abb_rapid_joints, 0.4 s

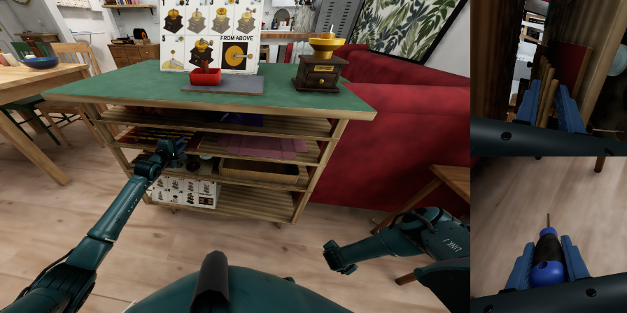R joints 48 44 -132 70 -159 55 -14, 310 -503 235, 23 -63 -74, -94 -34 -1, 33. L joints 30 20 -25 83 -152 21 -87, 687 155 626, 93 -35 -13, -13 2 -99, 22. Torso joints 70. Base. Head -6 40. Camera 114 -9 1008, 76 -8 -64, -11 -99 0
T_ROB_R: MoveAbsJ [48.0,44.3,-131.7,70.1,-159.5,55.0,-14.3], vmax, fine, tool0;
T_ROB_R: g_MoveTo 32.6;
T_ROB_L: MoveAbsJ [30.5,19.8,-25.1,82.9,-152.3,21.2,-86.8], vmax, fine, tool0;
T_ROB_L: g_MoveTo 22.0;
Set_torso [70.5];
Set_base [0.0,0.0,0.0];
Set_head [-6.1,40.1];

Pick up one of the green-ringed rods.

T_ROB_R: MoveAbsJ [48.0,44.3,-131.7,70.1,-159.5,55.1,-14.3], vmax, fine, tool0;
T_ROB_R: g_MoveTo 0.0;
T_ROB_L: MoveAbsJ [31.0,19.7,-25.3,82.2,-152.1,20.9,-86.9], vmax, fine, tool0;
Set_head [-6.3,40.0];
